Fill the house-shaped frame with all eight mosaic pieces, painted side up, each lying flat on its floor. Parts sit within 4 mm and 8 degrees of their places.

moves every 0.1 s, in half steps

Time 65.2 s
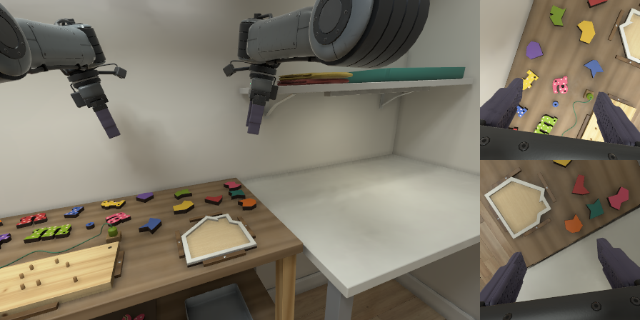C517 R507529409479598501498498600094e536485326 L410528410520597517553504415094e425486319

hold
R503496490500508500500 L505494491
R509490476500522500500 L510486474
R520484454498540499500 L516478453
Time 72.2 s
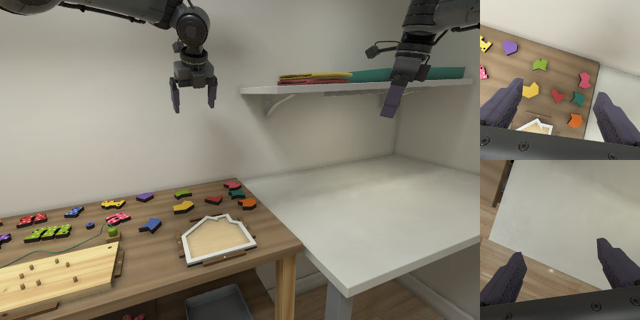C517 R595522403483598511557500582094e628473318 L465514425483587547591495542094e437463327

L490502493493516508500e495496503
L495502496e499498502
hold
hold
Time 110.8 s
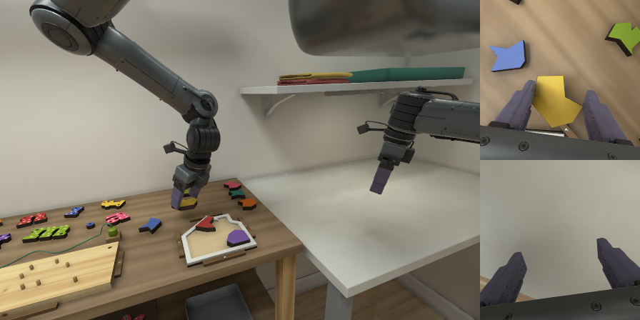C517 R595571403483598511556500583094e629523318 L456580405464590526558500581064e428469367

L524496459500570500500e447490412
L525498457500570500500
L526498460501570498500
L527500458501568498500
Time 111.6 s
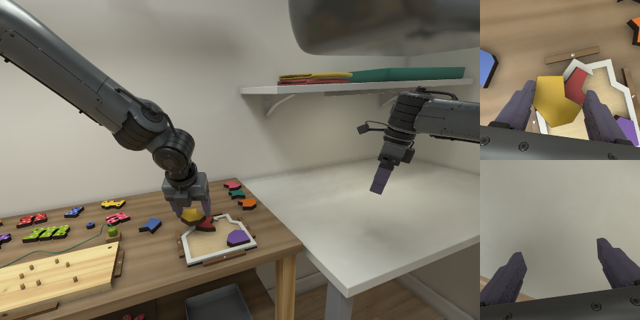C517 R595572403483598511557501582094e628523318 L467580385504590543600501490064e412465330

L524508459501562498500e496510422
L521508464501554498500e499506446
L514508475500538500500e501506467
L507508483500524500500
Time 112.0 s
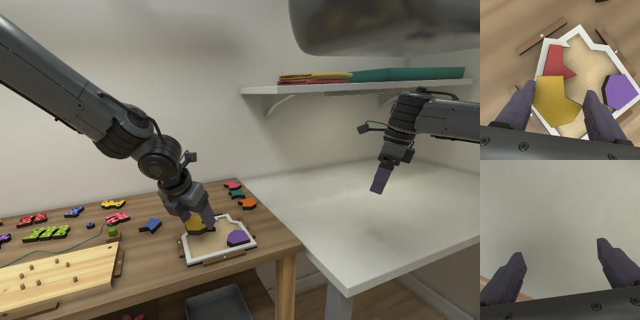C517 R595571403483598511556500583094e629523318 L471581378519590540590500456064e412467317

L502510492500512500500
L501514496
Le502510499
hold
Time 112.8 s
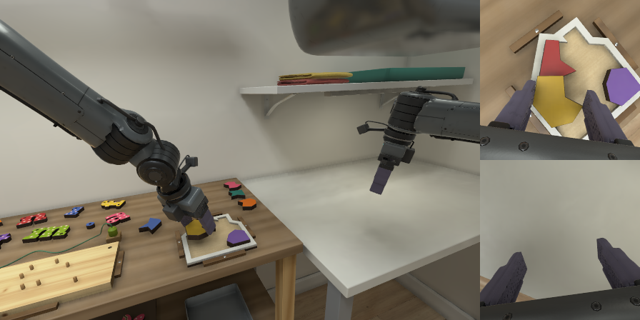C517 R595572403483598511557500582094e628523318 L471584378520590539588500453064e412468316

L498510501e502510499
L500512500e503514497
L500514500e503514497
L501516502
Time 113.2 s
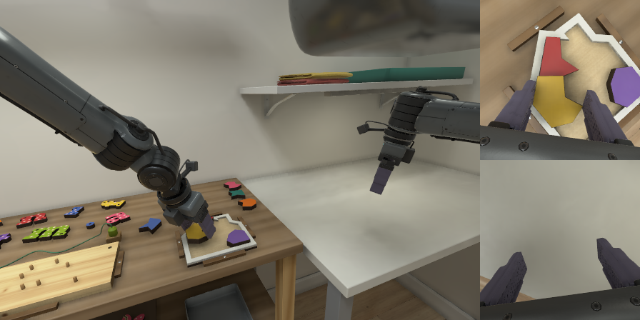C517 R595571403483598511556500583094e629524319 L471587378520590539588500453064e413471316

L500512500
L500506500e501506496
L498504499
hold
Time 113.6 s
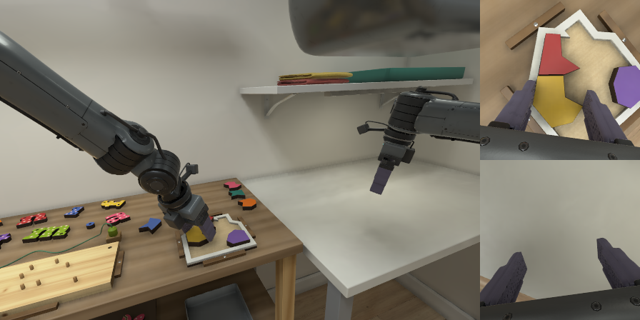C517 R595572403483598511557500583094e629523318 L471588378521590539588500453064e413473316

hold
L499500502500502500510
L499500502500502500506
hold
hold
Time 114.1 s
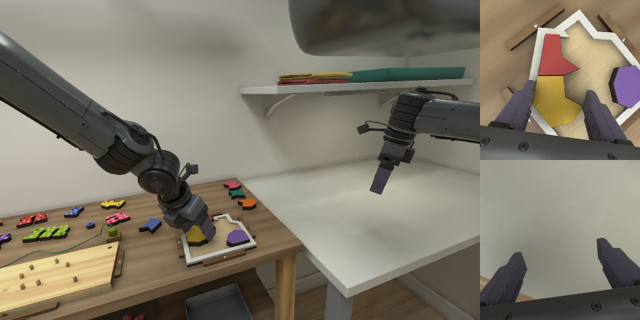C517 R595571403483598511556500583094e629523318 L471588378521590539588500452064e413472316

hold
hold
L500498500
L500484500
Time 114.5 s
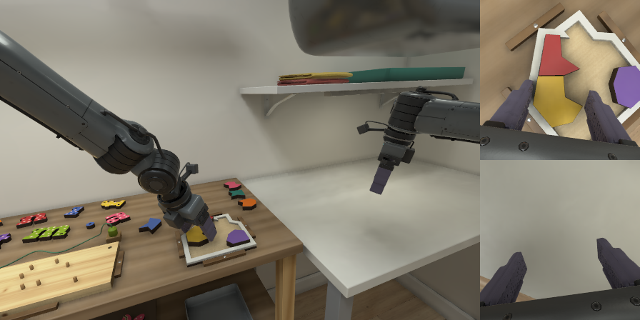C517 R595571403483598511556500583094e629523318 L471588378521590539588500452070e413472316

L499470502500500500497
L493466517
L487468538
L482472561
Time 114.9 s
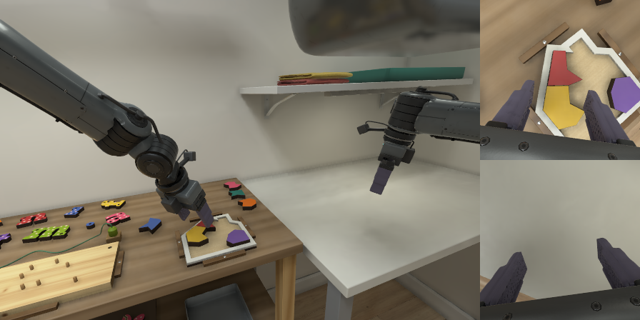C517 R595572403483598511557500583094e629523318 L469581384521590539588500453067e413469315

L475476578500502500500
L472480583
L472484583502502499500
L472490581
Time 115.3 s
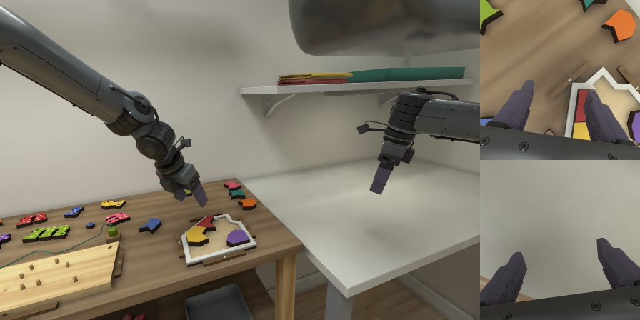C517 R595571403483598511556500583094e629523318 L463577402522589540587500451067e413469324

L472492583500502500500e505498560
L472494583500502500500e509500563
L471498585502502501500e510502557
L472502581502502501500e514506558
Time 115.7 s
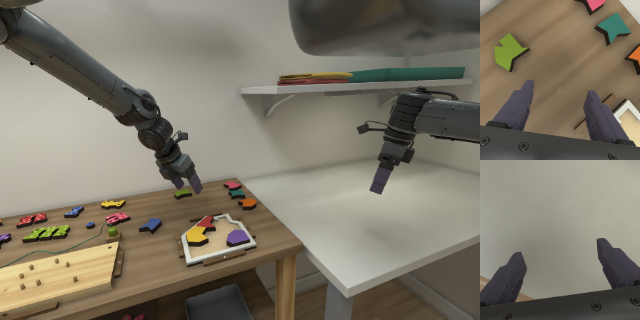C517 R595571403483598511556500583094e629523318 L457576421523589540587500450067e414469337

L472506581500502500500e518506561
L472508583500502500500
L472508581502502499500
L475510572
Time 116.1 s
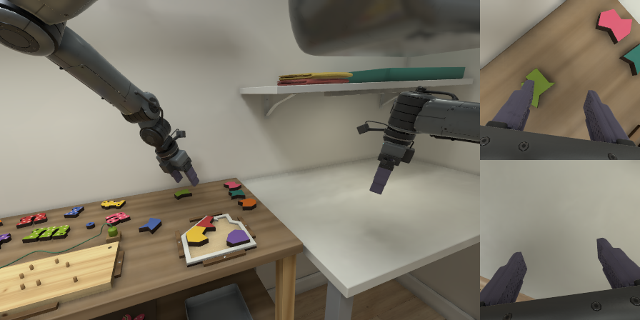C517 R595571403483598511556500583094e629523318 L451578439524588540586500449067e419471350

L479512558
L486510542
L493510525
L497512510
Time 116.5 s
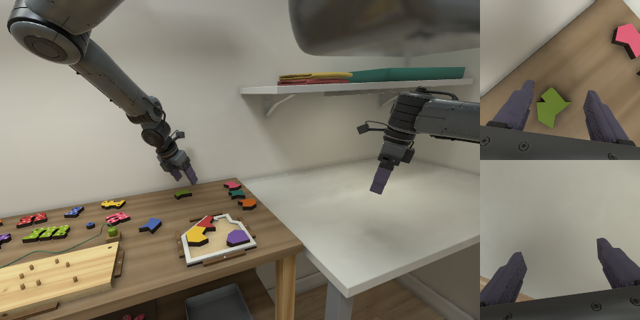C517 R595571403483598511556500583094e629523318 L448580447524588540586500449067e424474358

L498512501
L500508500500502500500
hold
hold
hold
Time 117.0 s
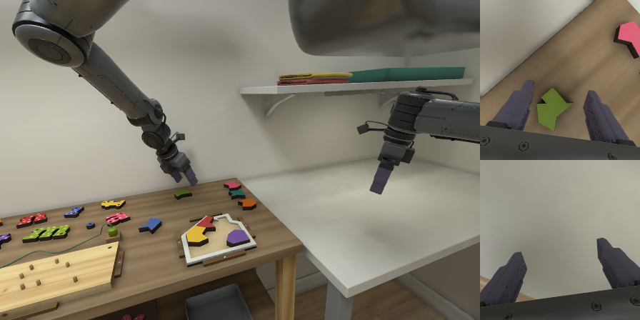C517 R595571403483598511556500583094e629523318 L448581448525588540585500448067e424475359

L501516498
L501532498
L502534499
L500528500
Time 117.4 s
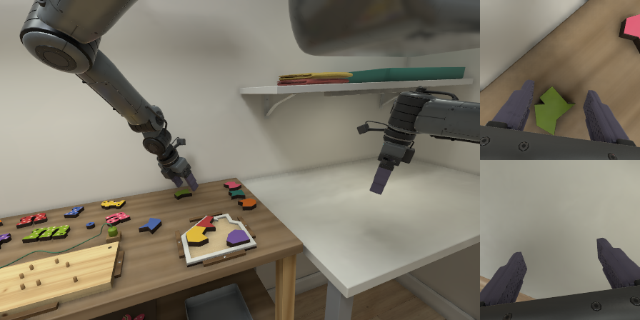C517 R595571403483598511557500583094e629523318 L448587447525588540585500448067e426478360

L498520499
L500512500
hold
L500502500
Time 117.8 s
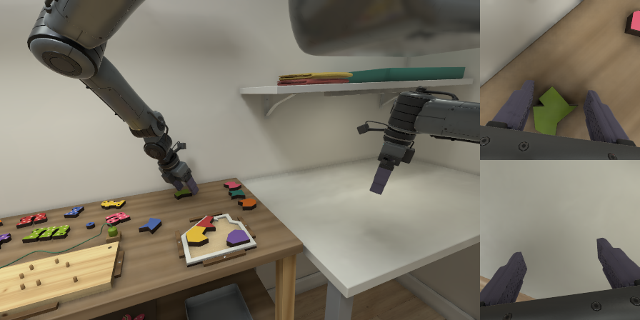C517 R595571403483598511556500583094e629523318 L448590447525588540585500448067e427480361

L500500500502500501460
L500500500502500501460
L498500499500500500460
L498500499
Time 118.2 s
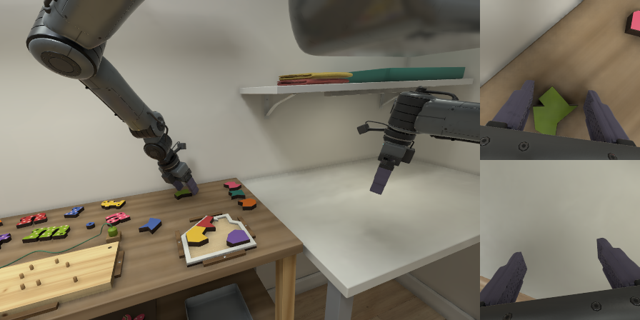C517 R595571403483598511557500583094e629523318 L448590447524588540585500448066e427480361

hold
L500500500499500502460
L500498500499500502490
L500486500500500500490
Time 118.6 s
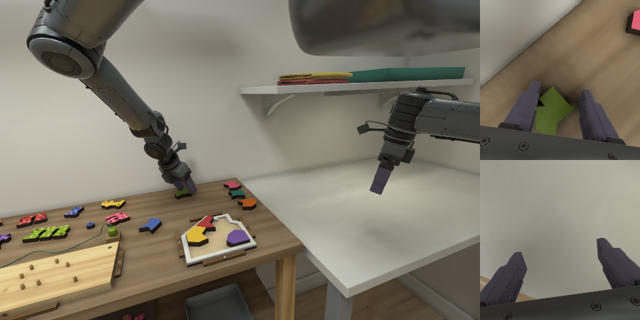C517 R595571403483598511557500583094e629523318 L448590447524588540585501448052e427480361

L501472496500500500490
L511468484
L525472470
L539478451501498498500
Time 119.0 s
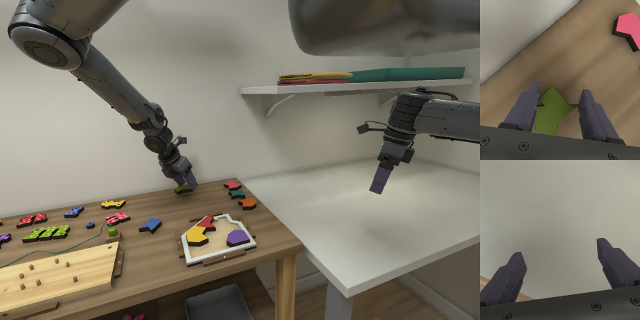C517 R595571403483598511556500583094e629523318 L451583444524588540585501448052e423476357

L550480435
L556484429e478484460
L556488431e482486463
L555490433
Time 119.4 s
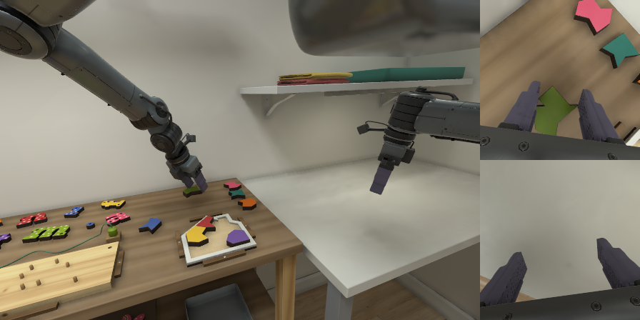C517 R595572403483598511557500583094e629524319 L462580429524588541586501449052e418473347

L554496428498500499500
L554500428
L556502431500498500500
L555504433
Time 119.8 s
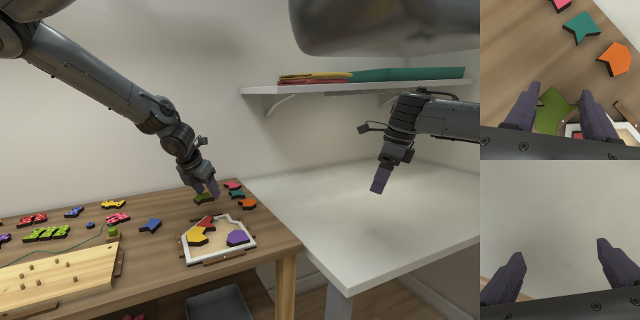C517 R595571403483598511556500583094e629524319 L475579413523588541586501449052e416474339

L553506432
L547506439
L539508451
L529510465
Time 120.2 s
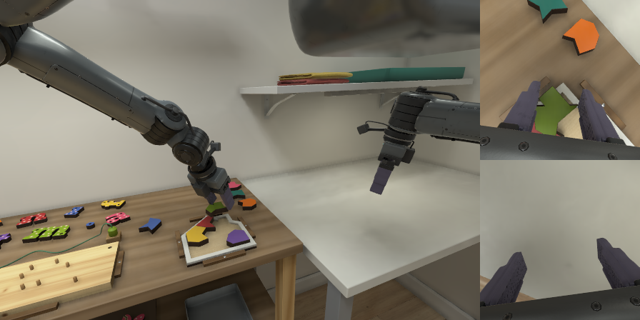C517 R595572403483598511556500583094e629524319 L485580399523588541586501450052e416477334

L517508478e502504501
L507510492
L502512499
L500510500
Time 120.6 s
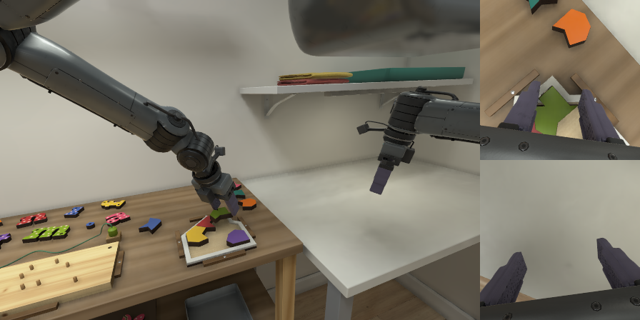C517 R595572403483598511557500582094e629524319 L487583397523588541586501449052e416478335

hold
hold
hold
L499502502
L499504502498502499500
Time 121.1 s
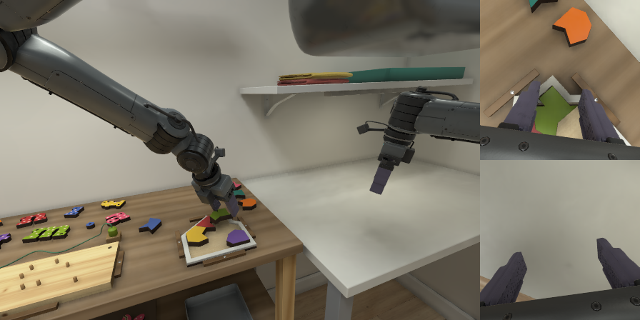C517 R595571403483598511556500583094e629524319 L487584397523588541586501449052e416478335

L500508500
L500512500
L500514500
L500516500
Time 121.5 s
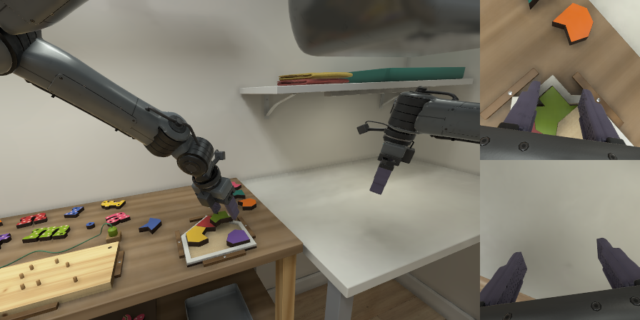C517 R595571403483598511557500583094e629524319 L487586397524589540586500449052e417479336

L500512500
L499506502
L498504499
hold
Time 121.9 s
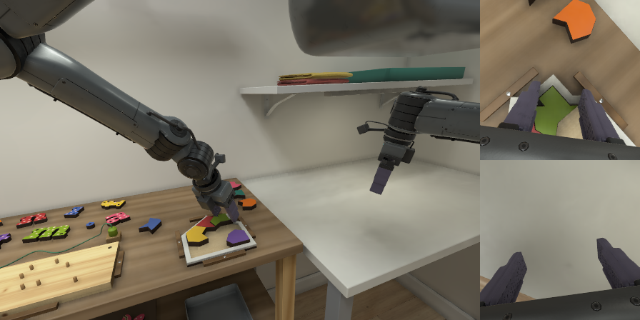C517 R595571403483598511556500583094e629524319 L487588397524589540586500449052e417480336

L500502500
hold
L500500500
hold
L500500500500500500510
L500500500500500500507
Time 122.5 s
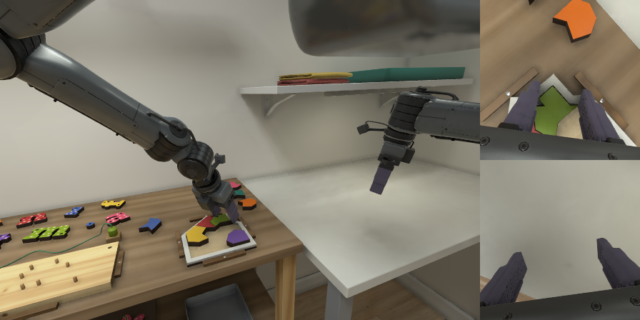C517 R595571403483598511556500583094e629524319 L487588397524589540586500449052e417481336

hold
hold
L500496500
L500484500
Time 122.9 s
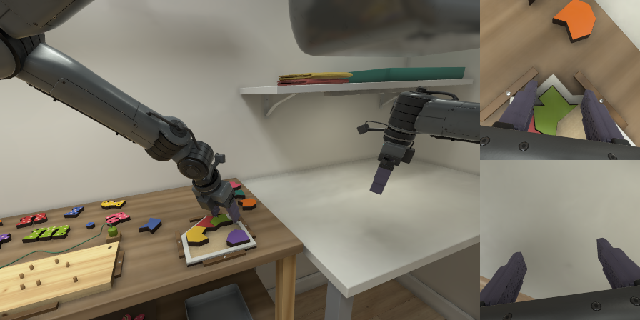C517 R595571403483598511556500583094e629524319 L487587397524589540586500449059e417480336

L499470504500498500500
L503462520495490503500
L507462540488480505500
L513468562481468507500
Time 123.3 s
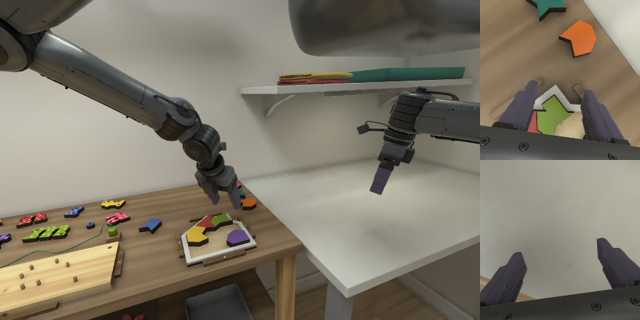C517 R595572403483598511557500582094e629524318 L488580402518591536591499459059e417478340

L512474579476460510500
L512484587472456509500e565498636
L512494587471454508500
L513502585471454506500
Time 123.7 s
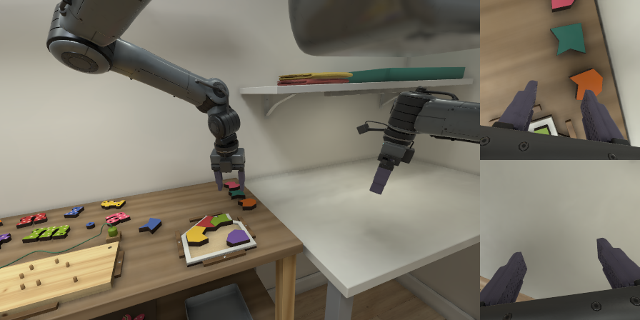C517 R595571403483598511557500583094e629523319 L491577421502598520600500491059e430478367

L514508581472454502500
L511514570475460499500
L508516557480466498500
L507516540486476498500
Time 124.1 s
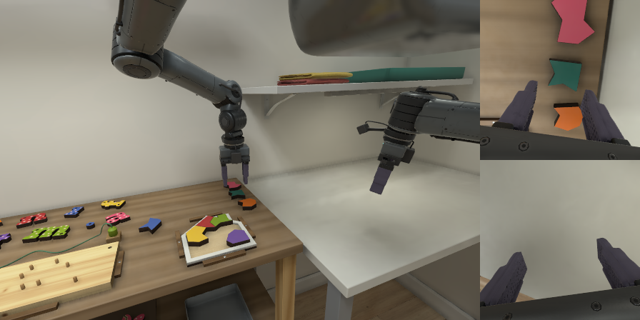C517 R595571403483598511557500583094e629523319 L493580436500600503598500520059e447480383

L505514524492486500500
L501514511496494499500
L499514504
L498510499
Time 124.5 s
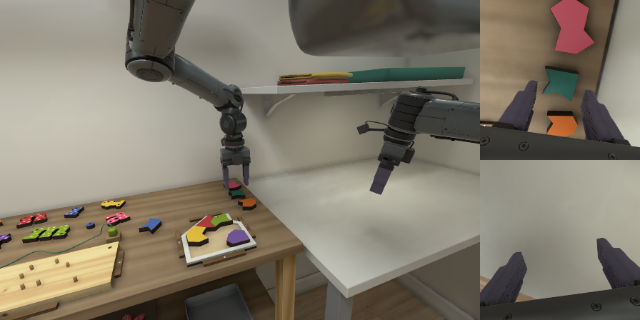C517 R595572403483598511556500583094e629523319 L493583438500600500597500525059e453482386

hold
hold
hold
L500514500499500502500
L502530501
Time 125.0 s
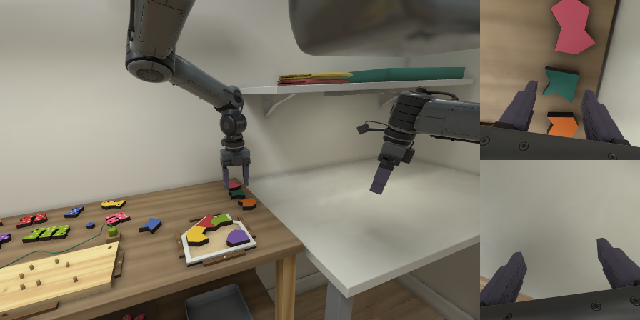C517 R595571403483598511557500583094e629523319 L493584438500600500597500525059e453483386

L504534499
L500528500
L498520499
L500512500502502501460
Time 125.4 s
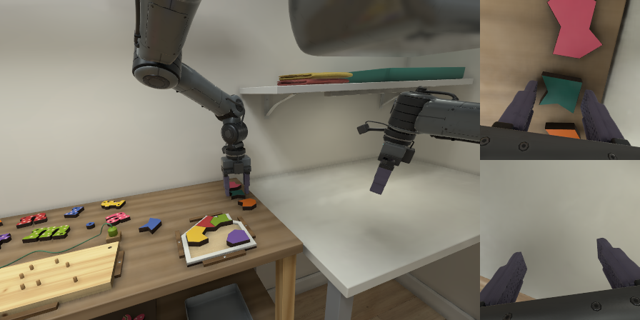C517 R595571403483598511556500583094e629523319 L494591438500600499597501524059e456486386

L500504500502500501460
L500500500500500500460
L500500500
hold
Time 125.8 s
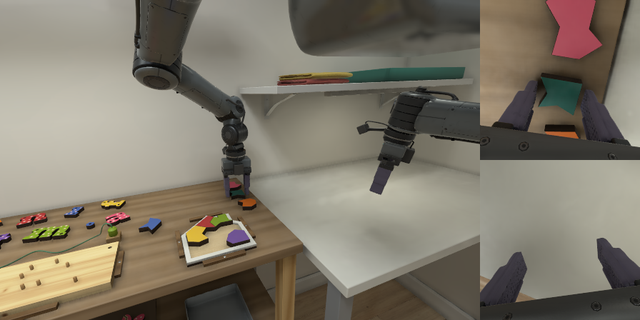C517 R595571403483598511557500583094e629523319 L494591438499600500597501524059e456486386

hold
hold
L500500500500500500460
L500498500500500500490
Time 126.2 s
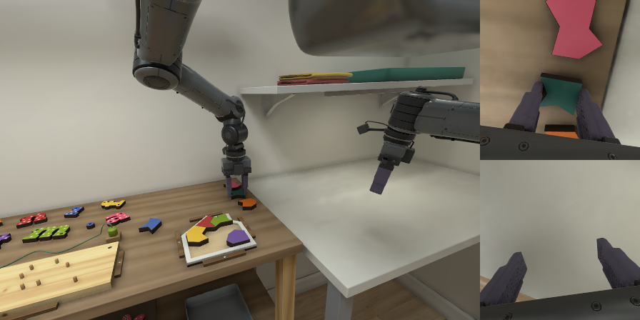C517 R595571403483598511557500583094e629523319 L494591438499600500597501524045e456486386

L500486500500500500490
L498472499500496500490
L495472490500486500500
L490480478500470500500
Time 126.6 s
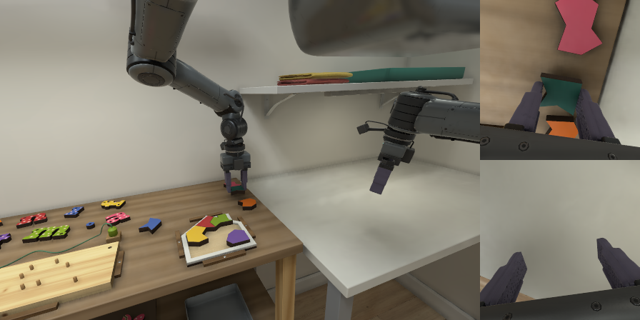C517 R595571403483598511556500583094e629523318 L493586436499600500595501532045e453485385

L484484462500452500500
L479484452500440500500
L476486447500434500500
L478490446500432500500e457506456
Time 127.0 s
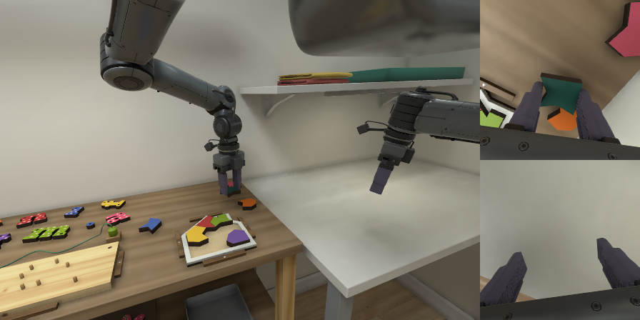C517 R595571403483598511556500583094e629524319 L488583426499600500570500571045e444487377

L480492446500432500500e461494464
L481492444500432500500e462488466
L481492444500432500500e464496460
L481494444498432499500e467502457
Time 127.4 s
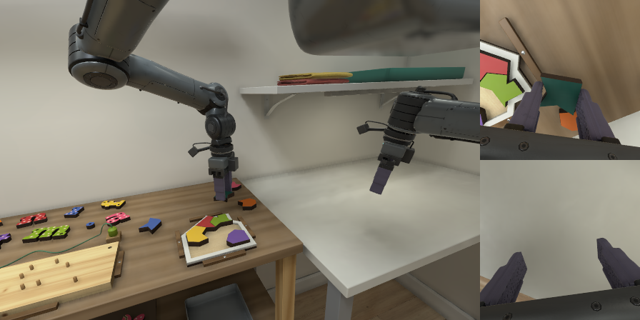C517 R595572403483598511557500582094e628523318 L484581413499600500525500597045e435485368

L483496443498434499500e469492464
L485496446500434500500e469490464
L485498446500432500500e471498458
L487498444500432500500
